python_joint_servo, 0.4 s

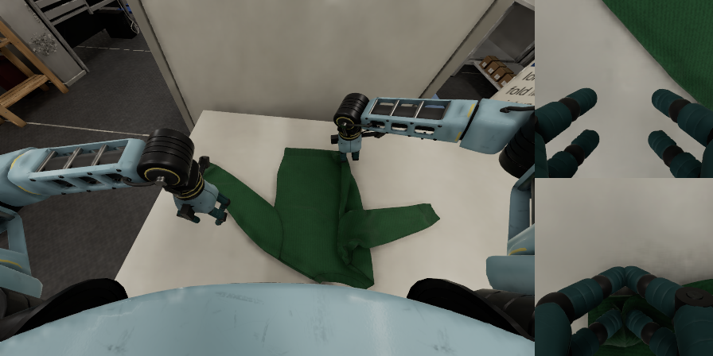R joints 99 43 -117 94 -106 79 62, 535 -287 38, 16 -36 -92, -97 9 -21, 0, tips 19 -4 131, 19 5 132, -19 8 129, -19 -8 129. L joints 76 57 -80 144 -96 95 -10, 291 149 96, 0 0 -100, -10 -99 0, 39, tips 18 28 131, 19 -28 131, -19 -28 131, -19 28 131. Torso joints 641. Base. Head 0 57. Camera 123 1 527, 54 0 -84, 0 -100 0
right.servo_j([1.723, 0.747, -2.039, 1.640, -1.853, 1.387, 1.080])
right.gripper.move(0.000)
right.move_thumb(0.019, -0.004, 0.131)
right.move_index(0.019, 0.005, 0.132)
right.move_middle(-0.019, 0.008, 0.129)
right.move_ring(-0.019, -0.008, 0.129)
left.servo_j([1.325, 0.986, -1.390, 2.508, -1.669, 1.664, -0.170])
left.gripper.move(0.039)
left.move_thumb(0.018, 0.028, 0.131)
left.move_index(0.019, -0.028, 0.131)
left.move_middle(-0.019, -0.028, 0.131)
left.move_ring(-0.019, 0.028, 0.131)
torso.move(0.641)
base.move(0.000, 0.000, 0.000)
head.move(0.000, 1.000)

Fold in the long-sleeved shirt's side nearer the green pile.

right.servo_j([1.735, 0.738, -2.041, 1.629, -1.843, 1.419, 1.067])
right.move_thumb(0.019, 0.020, 0.115)
right.move_index(0.019, -0.032, 0.104)
right.move_middle(-0.019, -0.023, 0.108)
right.move_ring(-0.019, 0.023, 0.108)
left.gripper.move(0.040)
left.move_index(0.019, -0.027, 0.131)
